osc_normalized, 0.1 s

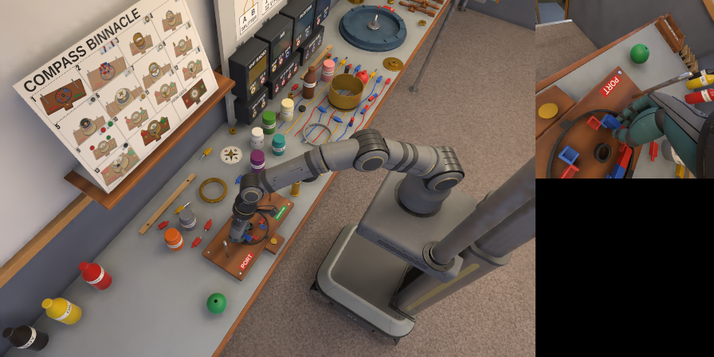R 461 401 42, 4 -26 -96, 7 96 -26, 7, tips 13 29 104, 20 48 106, 6 49 105. Base. Camera 165 735 1069, 28 -45 -85, -83 -55 1

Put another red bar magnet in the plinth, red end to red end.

[0.002, -0.004, -0.004, 0.040, -0.005, 0.000, 1.00, 0.009, 0.001, 0.004, 0.000, 0.000, 0.000, 0.000, 0.000, 0.000, 0.000, 0.000, 0.000]
